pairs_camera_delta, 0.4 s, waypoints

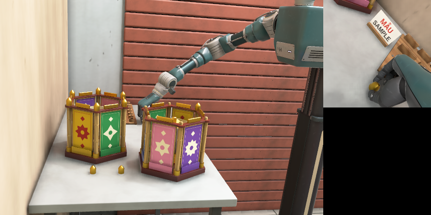R -76 65 1568, -7 96 28, -92 4 -38, 8, tips 15 29 125, 15 61 126, 7 43 74, -10 40 66, -21 39 59. Base. Camera 514, 7 -96 -28

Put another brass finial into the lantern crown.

position x=+2 y=-20 z=-8 rotation rx=+0.6 ry=-0.5 rz=+0.1 grip=-8 thumb thumb_x=+1 thumb_y=+8 thumb_z=-2 index index_x=+1 index_y=-7 index_z=-3 middle middle_x=+0 middle_y=+1 middle_z=-5 ring ring_x=+0 ring_y=+0 ring_z=-5 little little_x=+1 little_y=+0 little_z=-3 | base forward=+1 left=+0 turn_left=+0.0
